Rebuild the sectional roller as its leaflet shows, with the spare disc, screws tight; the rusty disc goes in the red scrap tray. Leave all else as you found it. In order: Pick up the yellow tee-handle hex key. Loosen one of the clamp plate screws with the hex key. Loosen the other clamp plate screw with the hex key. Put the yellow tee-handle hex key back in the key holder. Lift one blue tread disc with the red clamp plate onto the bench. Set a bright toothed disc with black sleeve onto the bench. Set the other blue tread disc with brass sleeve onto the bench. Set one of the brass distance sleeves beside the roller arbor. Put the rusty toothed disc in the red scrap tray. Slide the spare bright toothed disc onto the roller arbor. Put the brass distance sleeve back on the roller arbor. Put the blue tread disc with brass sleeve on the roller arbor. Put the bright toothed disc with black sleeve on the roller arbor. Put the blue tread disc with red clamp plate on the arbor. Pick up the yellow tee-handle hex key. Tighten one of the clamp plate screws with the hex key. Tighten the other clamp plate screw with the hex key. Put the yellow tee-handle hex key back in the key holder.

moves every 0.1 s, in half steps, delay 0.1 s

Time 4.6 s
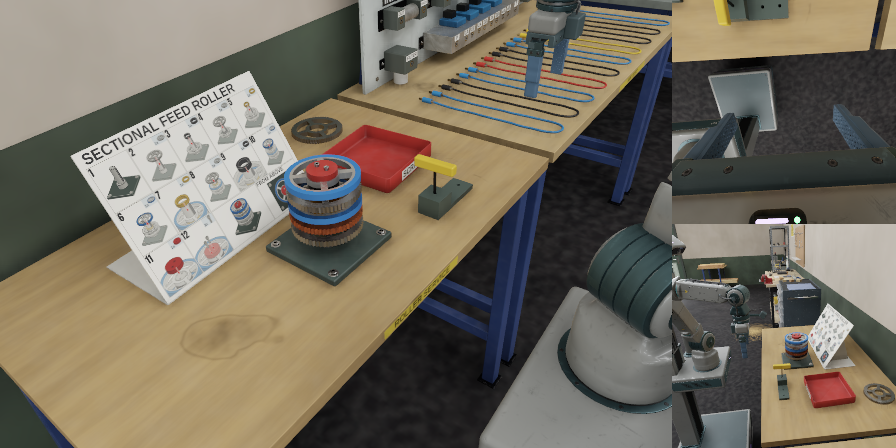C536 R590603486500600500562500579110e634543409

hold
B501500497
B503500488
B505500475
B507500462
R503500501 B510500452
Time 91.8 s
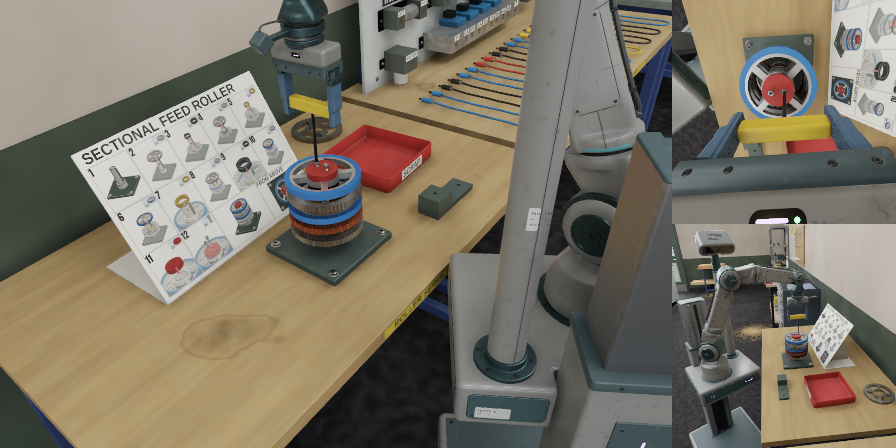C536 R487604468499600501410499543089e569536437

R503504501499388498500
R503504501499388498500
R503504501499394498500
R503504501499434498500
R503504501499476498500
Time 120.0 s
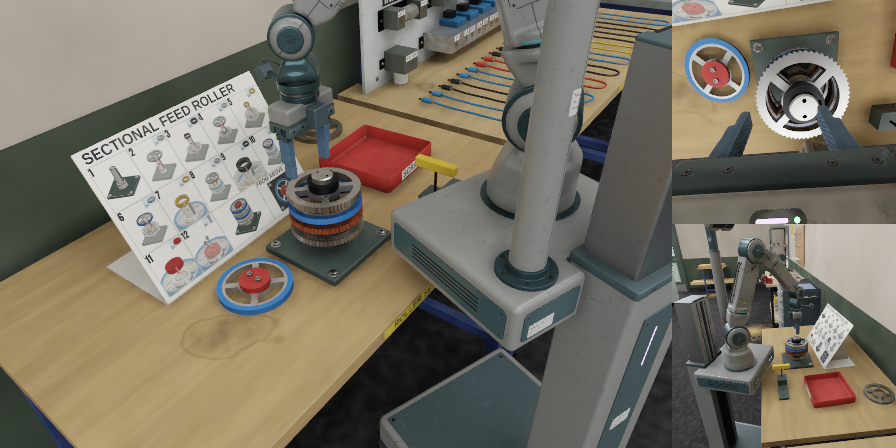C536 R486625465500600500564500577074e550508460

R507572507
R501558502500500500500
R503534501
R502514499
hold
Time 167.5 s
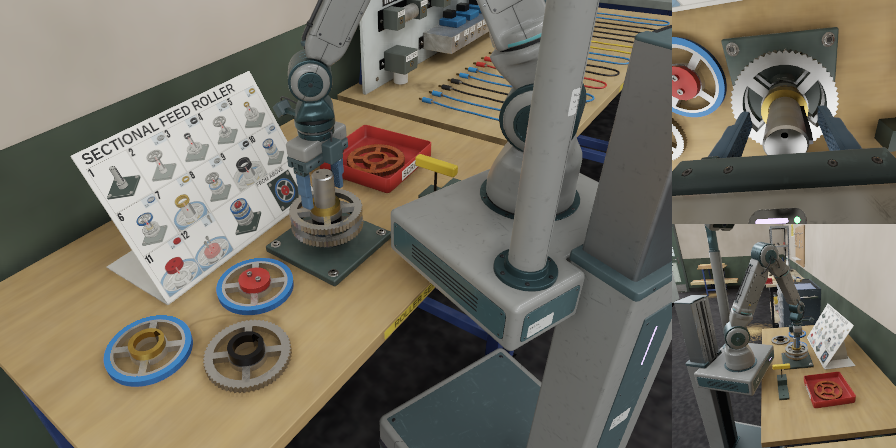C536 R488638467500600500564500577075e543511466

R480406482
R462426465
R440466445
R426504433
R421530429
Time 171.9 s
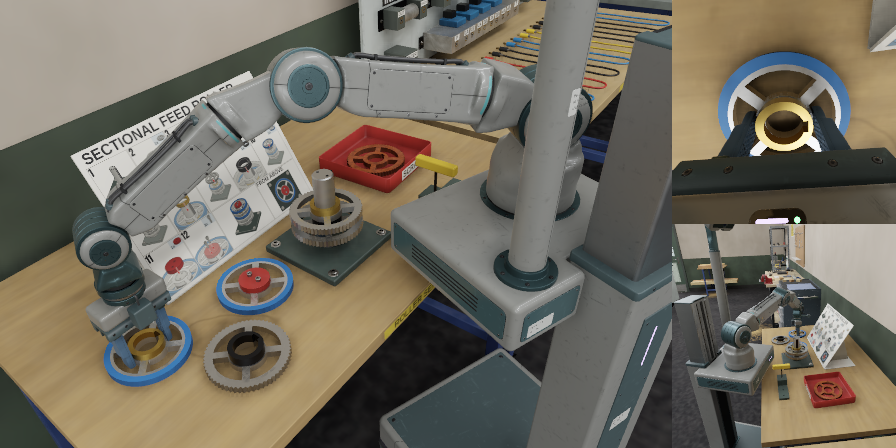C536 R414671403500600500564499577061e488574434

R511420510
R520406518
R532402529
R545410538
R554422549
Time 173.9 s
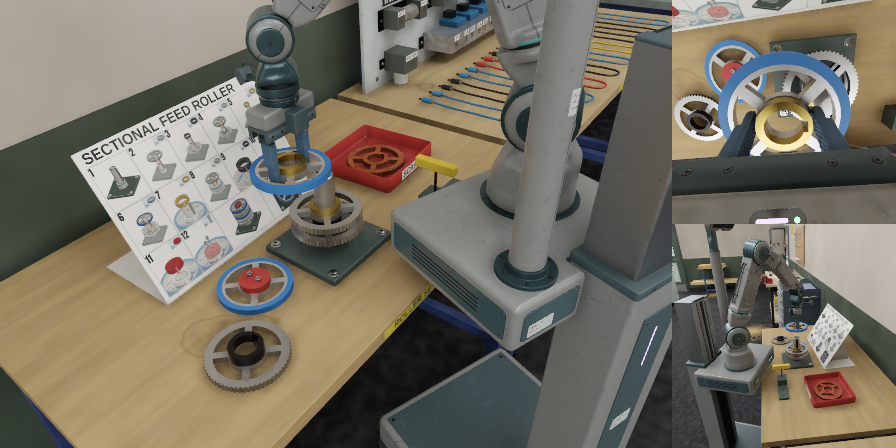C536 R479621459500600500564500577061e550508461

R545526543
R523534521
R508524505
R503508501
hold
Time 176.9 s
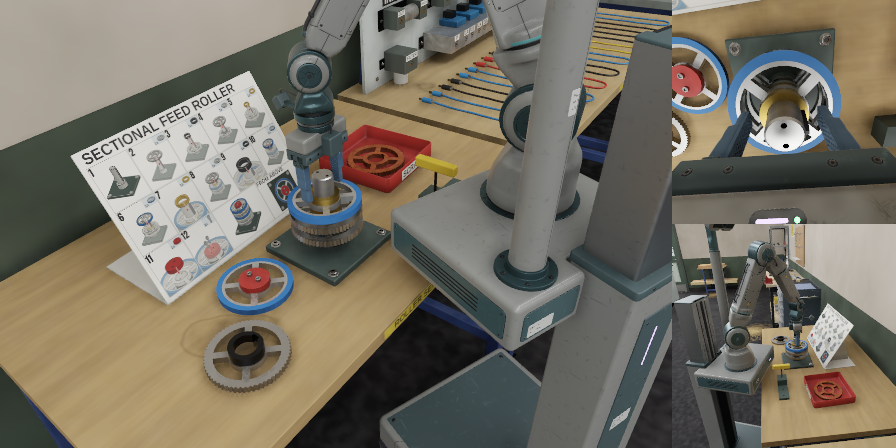C536 R488634467500600501564500577074e546510464

R488412472
R476442449
R467484424
R462518413
R462538413
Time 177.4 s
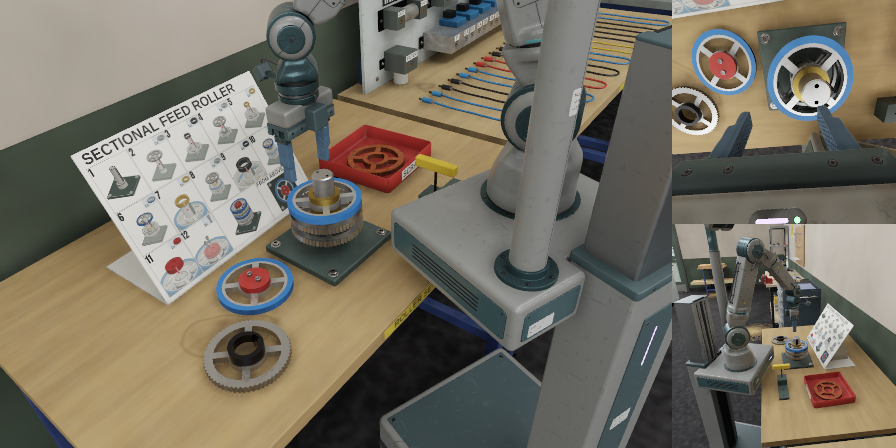C536 R481623451500600501564499577074e548508459

R463546417e428528498
R464550419
R464552419
R466552418
R466552418
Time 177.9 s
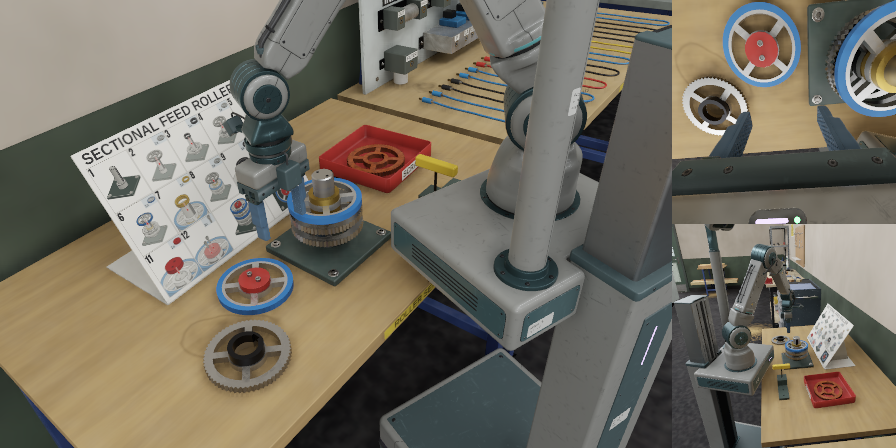C536 R470637429500600501564499577074e528517455

R465552421
R464552419
R466550418
R467552420
R467556424
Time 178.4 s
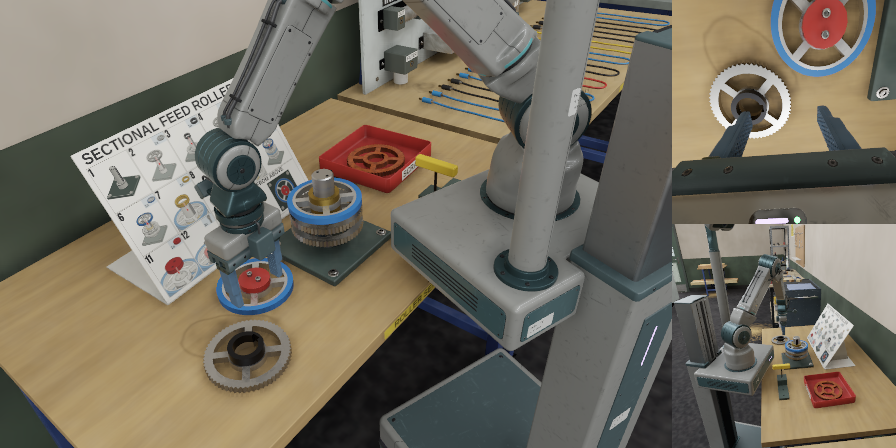C536 R460651407501600500564499577074e511531442

R472556440
R483550461
R493534481
R499516494
hold
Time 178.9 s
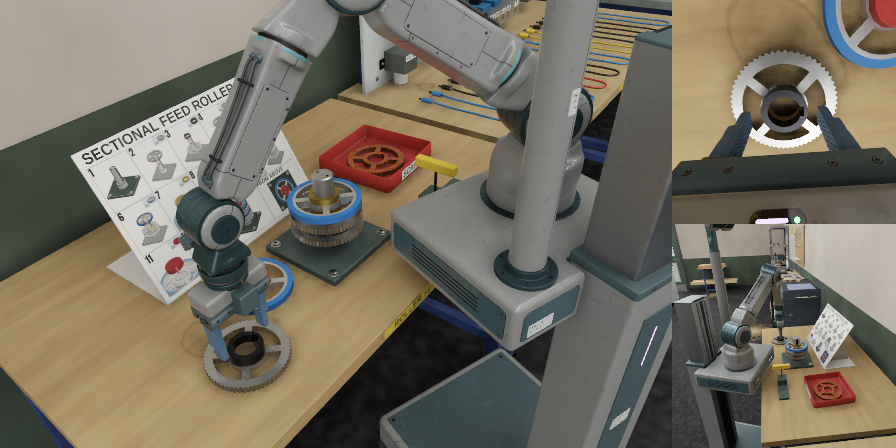C536 R456662397500600500564500577074e504541434

hold
hold
hold
R501516502
R501532502
R500540500
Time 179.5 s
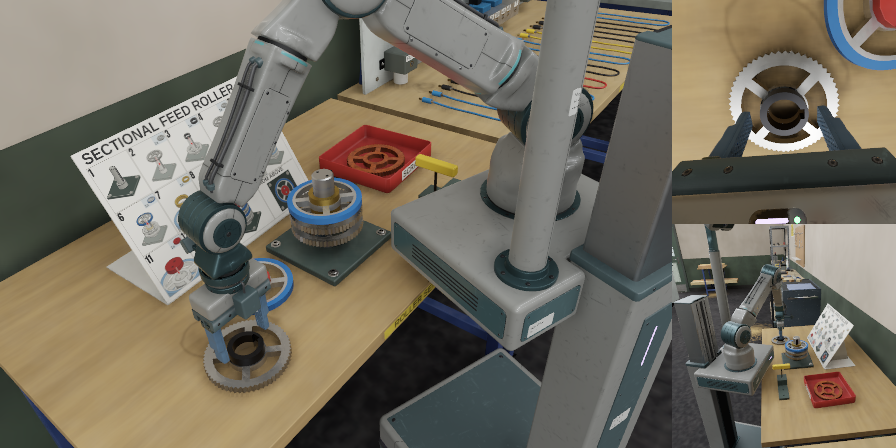C536 R456666398500600500564500577074e503543434

R502536499
R503524501
R501510502
hold
R500500500
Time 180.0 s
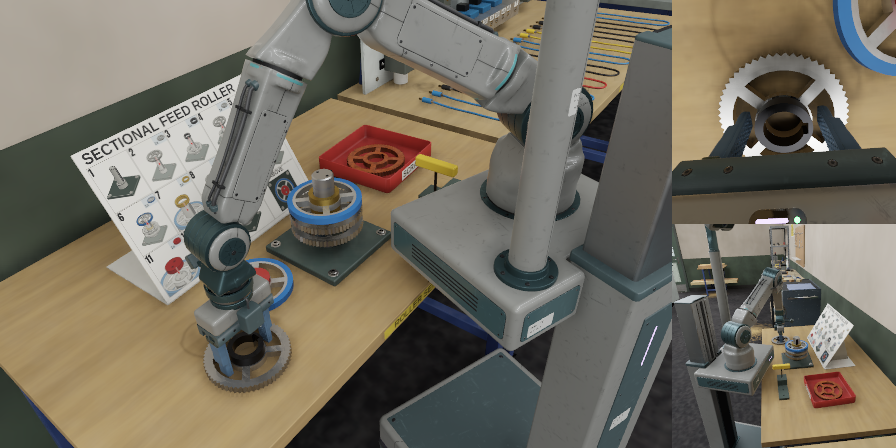C536 R456671398500600500564500577074e501546432

R500500500500500500460
R500500500500500500460
R500500500500500500460
R500500500500500500490
R500500500500500500490
R500500500500500500490
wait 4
R501474502
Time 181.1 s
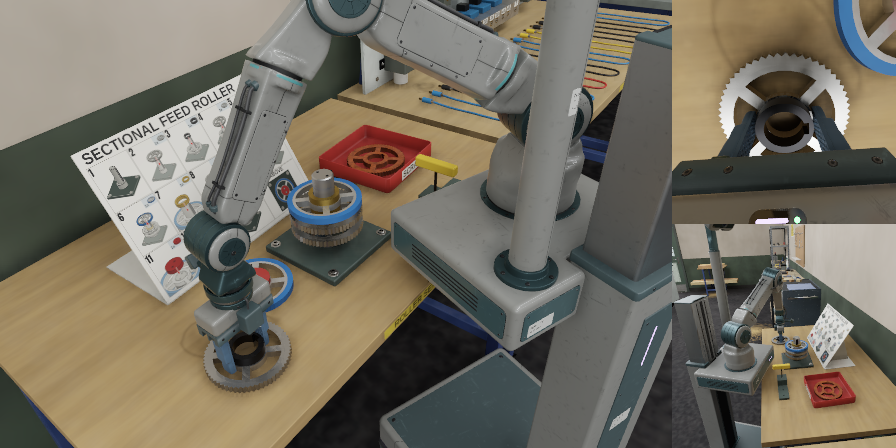C536 R456671398500600500564500577061e501546432

R501444506
R504410514
R510388524
R517388539
R523398552e556436552
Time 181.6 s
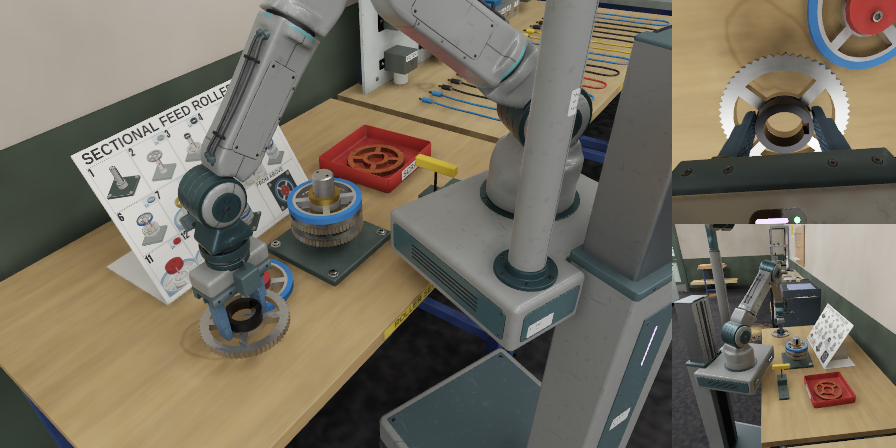C536 R458650403500600500564500577061e511531439

R528412565
R533420576
R537430583
R539438589
R541448592
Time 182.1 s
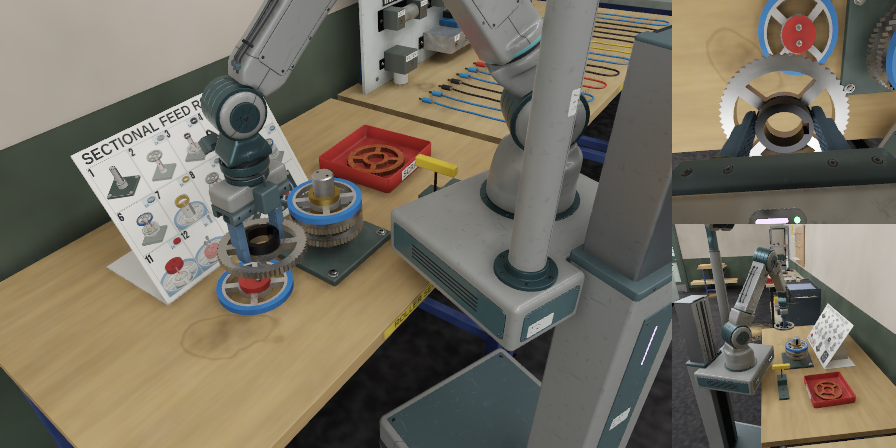C536 R467631423500600500564500577061e529517453

R543456596
R544460597
R542460599
R542464599
R542470599
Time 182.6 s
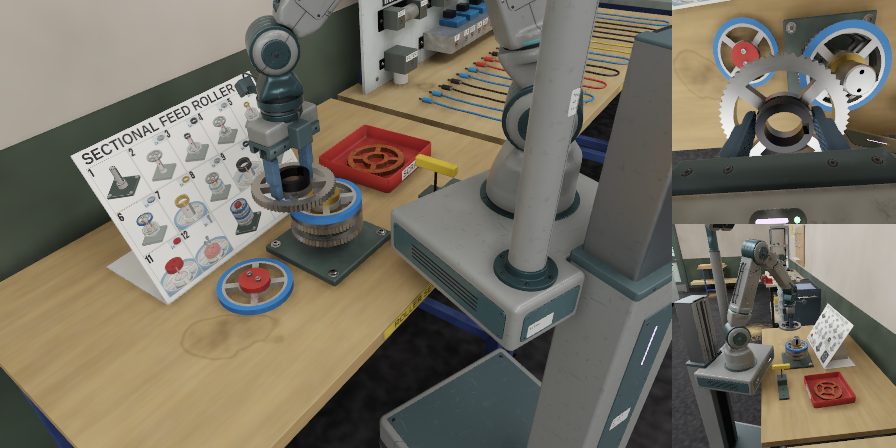C536 R479621449500600500564500577061e548508459

R541490592
R536512581
R524532554
R511538526
R503524508500500500500
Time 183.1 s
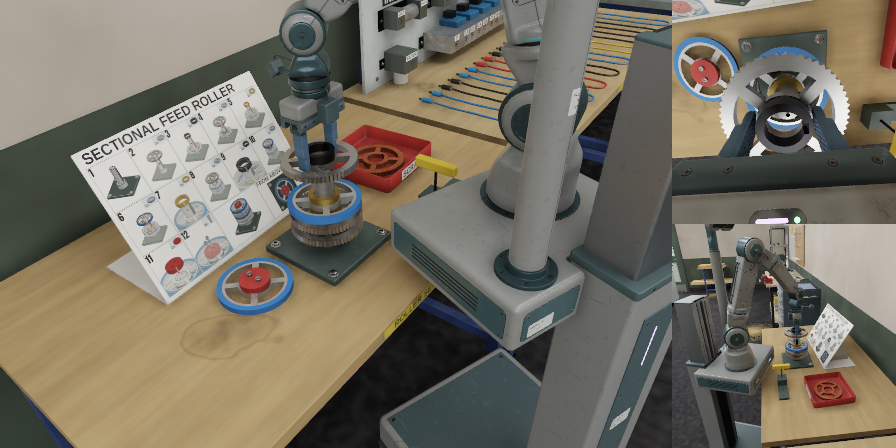C536 R487626467500600500564500577061e552508462

R503506501
hold
hold
R499502498
R499512498
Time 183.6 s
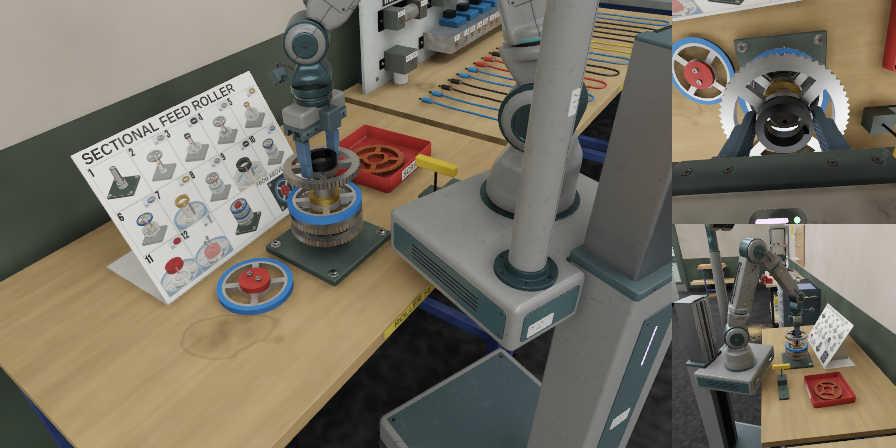C536 R488628467500600500564500577061e550508463

R500518500
R500518500
R500518500
R500520500
R500520500
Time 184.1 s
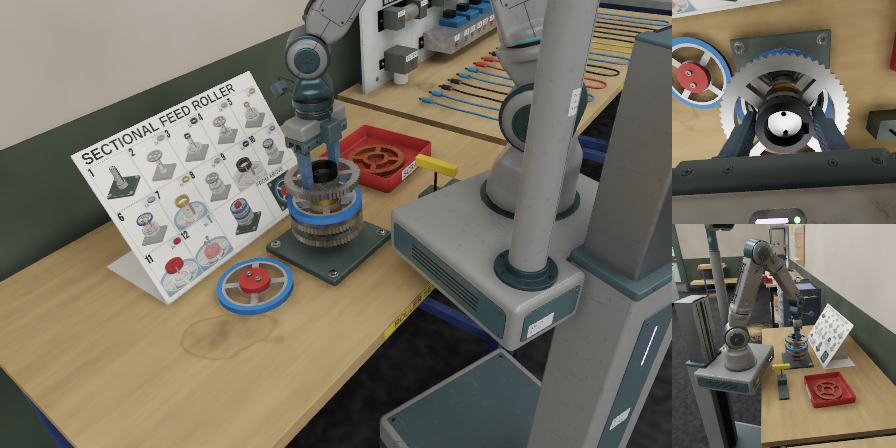C536 R488636467500600500564500577061e545510465

R500520500
R500518500
R500514500
hold
R500500500
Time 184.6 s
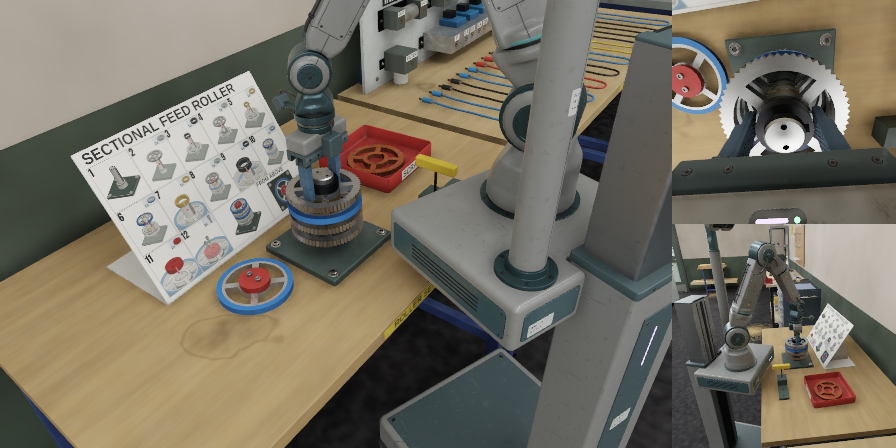C536 R488640467500600500564500577061e542512466

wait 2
R500498500
R499500498500500500513
hold
R500500500
hold
R501496502
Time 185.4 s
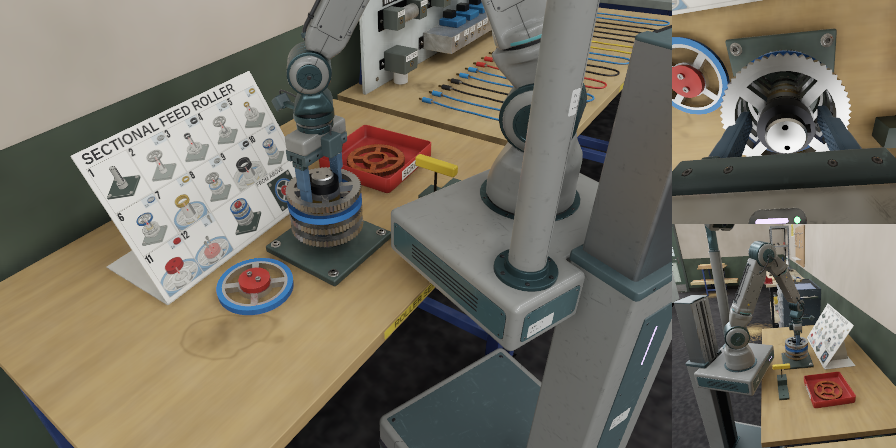C536 R487640467500600500564500577074e541512466

R500476500
R499450498
R489428490
R475422478
R451448455
